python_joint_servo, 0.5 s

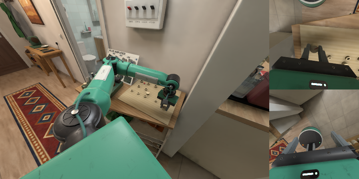R joints 84 38 -61 105 -88 116 -114, 551 -187 250, 0 0 -100, 0 -100 0, 110. L joints 89 56 -93 119 -93 86 76, 500 247 82, 1 -1 -100, -21 98 -1, 27. Torso joints 604. Base. Head 52 40. Camera 108 67 565, 47 60 -64, 79 -62 0
right.servo_j([1.467, 0.669, -1.066, 1.838, -1.535, 2.017, -1.986])
right.gripper.move(0.110)
left.servo_j([1.546, 0.972, -1.629, 2.079, -1.629, 1.499, 1.322])
left.gripper.move(0.027)
torso.move(0.604)
base.move(0.000, 0.000, 0.000)
head.move(0.906, 0.697)

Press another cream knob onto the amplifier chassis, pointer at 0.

right.servo_j([1.464, 0.670, -1.067, 1.839, -1.538, 2.014, -1.987])
left.servo_j([1.620, 1.293, -1.583, 2.207, -1.543, 1.587, 0.863])
left.gripper.move(0.017)
torso.move(0.606)
